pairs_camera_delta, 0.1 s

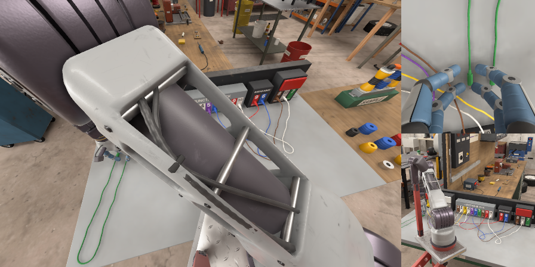R -344 97 601, 1 60 80, -100 -1 1, 23, tips 18 -20 147, 18 20 147, -18 13 146, -18 -13 147. Base. Head 16 55. Camera 594, 0 -57 -82

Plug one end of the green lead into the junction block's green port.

position x=-1 y=+15 z=+9 rotation rx=-0.8 ry=+0.0 rz=+0.0 grip=-1 thumb thumb_x=+0 thumb_y=+0 thumb_z=-1 index index_x=+0 index_y=+0 index_z=+0 middle middle_x=+0 middle_y=+0 middle_z=+0 ring ring_x=+0 ring_y=+1 ring_z=+0
